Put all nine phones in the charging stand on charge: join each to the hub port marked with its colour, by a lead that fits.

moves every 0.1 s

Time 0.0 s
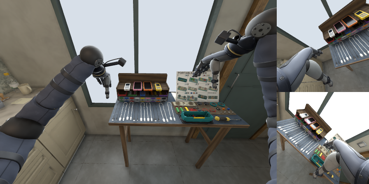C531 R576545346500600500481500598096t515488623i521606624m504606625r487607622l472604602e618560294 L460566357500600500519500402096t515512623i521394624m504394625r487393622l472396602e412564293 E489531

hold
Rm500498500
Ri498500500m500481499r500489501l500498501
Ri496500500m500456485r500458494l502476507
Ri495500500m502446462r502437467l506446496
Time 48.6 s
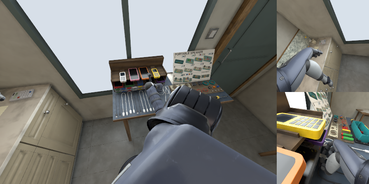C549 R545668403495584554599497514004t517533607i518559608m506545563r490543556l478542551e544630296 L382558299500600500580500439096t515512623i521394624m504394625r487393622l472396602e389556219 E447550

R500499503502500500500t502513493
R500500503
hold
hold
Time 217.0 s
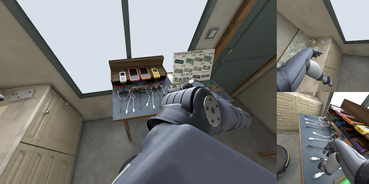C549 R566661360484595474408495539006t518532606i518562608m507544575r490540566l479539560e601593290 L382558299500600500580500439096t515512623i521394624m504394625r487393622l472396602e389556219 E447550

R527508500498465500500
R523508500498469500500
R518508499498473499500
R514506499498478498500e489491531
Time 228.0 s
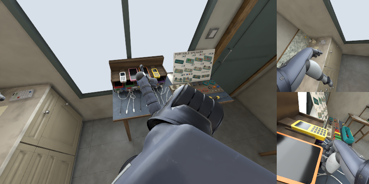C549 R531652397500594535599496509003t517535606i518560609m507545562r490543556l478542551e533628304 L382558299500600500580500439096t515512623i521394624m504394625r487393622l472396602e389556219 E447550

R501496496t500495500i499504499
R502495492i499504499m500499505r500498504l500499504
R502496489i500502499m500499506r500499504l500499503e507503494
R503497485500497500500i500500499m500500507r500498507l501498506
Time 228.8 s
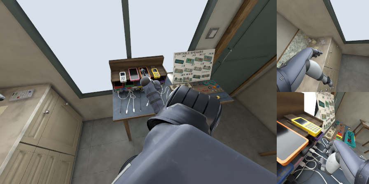C549 R533649386492594533594496533008t517531606i518564608m507544573r490541564l478540558e545631291 L382558299500600500580500439096t515512623i521394624m504394625r487393622l472396602e389556219 E447550

R504499482500465500500l501500501e554491466
R503501483500464500500m499500501r500500501l501500501e555485469
R503503483500463501500e557479472
R502504482500463501500e558472477
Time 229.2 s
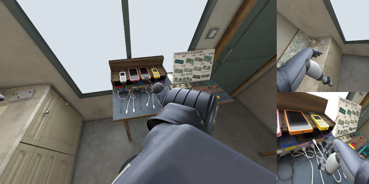C549 R534650378476594524563496578008t517531606i518564608m506544574r490540566l479539559e569624278 L382558299500600500580500439096t515512623i521394624m504394625r487393622l472396602e389556219 E447550

R501505483500463501500e557464484
R501506483500463501500e555457493
R502507483500463501500e553450503
R502509484500463501500e550443516
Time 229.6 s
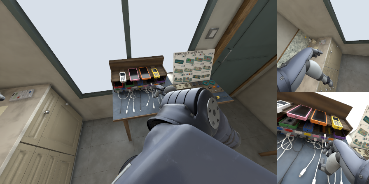C549 R534653368466594505504497600008t517531606i518564608m506544574r490540566l479539559e593606275 L382558299500600500580500439096t515512623i521394624m504394625r487393622l472396602e389556219 E447550

R501509486500464501500e539446523
R501508488500468501500e525457525
R501507491500471500500e516463528
R501507491500472500500e509473527
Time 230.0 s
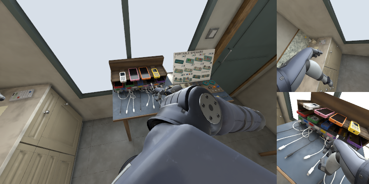C549 R534656362467594490461497592008t517531606i518564608m506544574r490540566l479539559e606586286 L382558299500600500580500439096t515512623i521394624m504394625r487393622l472396602e389556219 E447550

R501507492500472500500e499496515
R501507492500471500500e489522502
R499506491500468501500e482533501
R499507490500465501500e483524514
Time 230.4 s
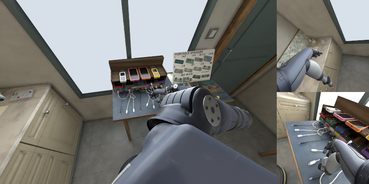C549 R534660358476594475421496561008t517531606i518564608m506544574r490540566l479539559e602592289 L382558299500600500580500439096t515512623i521394624m504394625r487393622l472396602e389556219 E447550

R499509491500464500500
R500510492500464500500
R500508494500468500500
R500507495500473500500
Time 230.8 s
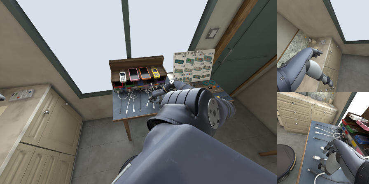C550 R535664354491594467401496514008t517531606i518564608m506544574r490540566l479539559e596595301 L382558299500600500580500439096t515512623i521394624m504394625r487393622l472396602e389556219 E447550

R500507495500479500500
R500506496500485500500
R500505498500492500500
R500505499500496499500
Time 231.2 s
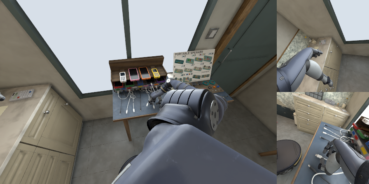C549 R535666353498594465400496495008t517531606i518564608m506544574r490540566l479539559e593595308 L382558299500600500580500439096t515512623i521394624m504394625r487393622l472396602e389556219 E447550

R500504500
R500502500500500500500
hold
hold
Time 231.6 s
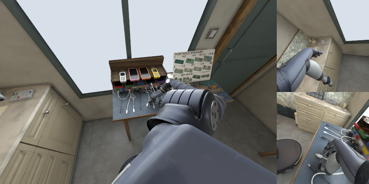C549 R535667352498594465400496494008t517531606i518564608m506544574r490540566l479539559e592595309 L382558299500600500580500439096t515512623i521394624m504394625r487393622l472396602e389556219 E447550

R497504497500503500500
R495509495500505500500
R497511496
R499511498
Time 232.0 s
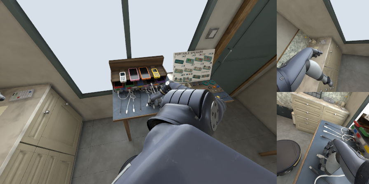C549 R534671351497594465400496498008t517531606i518564608m506544574r490540566l479539559e592597307 L382558299500600500580500439096t515512623i521394624m504394625r487393622l472396602e389556219 E447550

R500510500
R499507501
R500505500t500500501
hold
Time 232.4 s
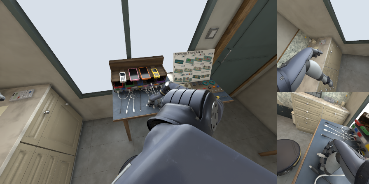C549 R533673352497594466400496498008t518531605i518563608m506544574r490540566l479539559e590599308 L382558299500600500580500439096t515512623i521394624m504394625r487393622l472396602e389556220 E447550

Rt499500502
hold
Rt498503502i500496500
Rt499504501i501495500
Ri501495500
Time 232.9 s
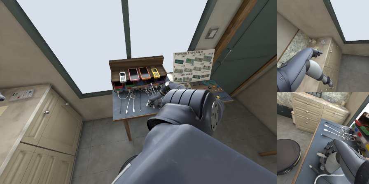C549 R534673352497594466400496498005t519532606i518561608m506544574r490540566l479539559e591598308 L382558299500600500580500439096t515512623i521394624m504394625r487393622l472396602e389556220 E447550

Ri501495500
Ri500495500
Rt499499500i500499499
Rt499504498i500496497m500500498r500500498l500500498
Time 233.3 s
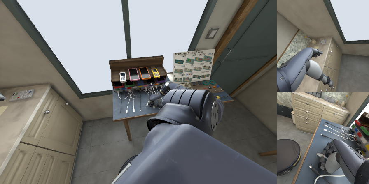C549 R534673352497594466400496498002t519533605i519557607m506544574r490540566l479539559e591599308 L382558299500600500580500439096t515512623i521394624m504394625r487393622l472396602e389556220 E447550

Rt500509496i502492495m501500497r500500497
R500502499t500509496i502491495m500500497r500500497l501500497
R500500499t500510496i502489495m500500497r500500497
R500499499m500500497r500500497l501500498
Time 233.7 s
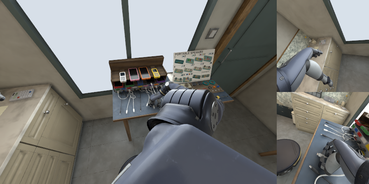C549 R533673351497594466400496498001t519535605i520557608m506544570r490540562l479539556e591598307 L382558299500600500580500439096t515512623i521394624m504394625r487393622l472396602e389556219 E447550

R500498499i501489494m500500497r500500497l500500498
R500496500t500507497i500492496m500500497r500500497l500500498
R500495500t500504498i501495497m500500497l500500498
R500495500i501495497m500500497r500501497l500501498e504494501
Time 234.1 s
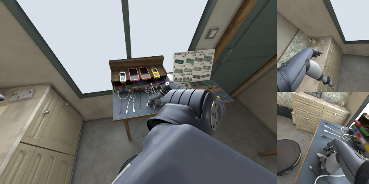C549 R534671351497594466400496499001t518535606i519557608m506544566r491540559l479539553e591598307 L382558299500600500580500439096t515512623i521394624m504394625r487393622l472396602e389556219 E447550

R500494500m500500497l500501498
R500493500500503500500
R500491500500507500500m500501498r499501499l500501499
R500489499500514500500
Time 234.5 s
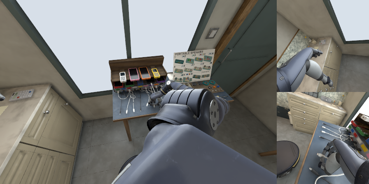C550 R534668351495594466400496504001t518535606i518557608m506544563r490541557l479541552e594596306 L382558299500600500580500439096t515512623i521394624m504394625r487393622l472396602e389556219 E447550

R501487500500523500500
R503487501500529500500r500502499l500501499
R504488503500531500500
R506489507500532500500
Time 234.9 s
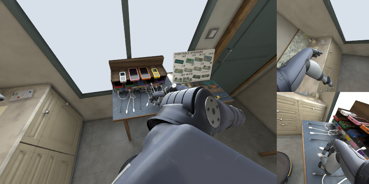C549 R534662353480594472413497549001t518535606i518557608m506545563r490543556l478542550e600594293 L382558299500600500580500439096t515512623i521394624m504394625r487393622l472396602e389556219 E447550

R508490511500532500500t500505498i501494497e506501468
R510491514500532500500e500507468
R511491515501532500500e494514468
R511492516501532500500t500506497i501493496e489518470
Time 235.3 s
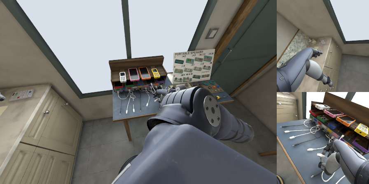C549 R539658359470594485446496584001t518535606i518557608m506545563r490543556l478542550e600597278 L382558299500600500580500439096t515512623i521394624m504394625r487393622l472396602e389556219 E447550

R511493516500533500500t501507496e487519475
R511494516500533500500t501508496i502491495e482522478
R510495515500532500500t501510495i502490494e474528480
R509496514500532500500i502489493e468532483
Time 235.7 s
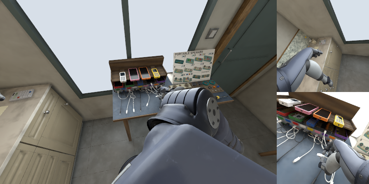C549 R543656366465594499487496599001t518535606i518557608m506545563r490543556l478542550e592607268 L382558299500600500580500439096t515512623i521394624m504394625r487393622l472396602e389556219 E447550

R509497514500533500500t501511494e464532489
R509497514500533500500e461531495
R510497515499532499500e468523504
R510498515499532499500e480514513
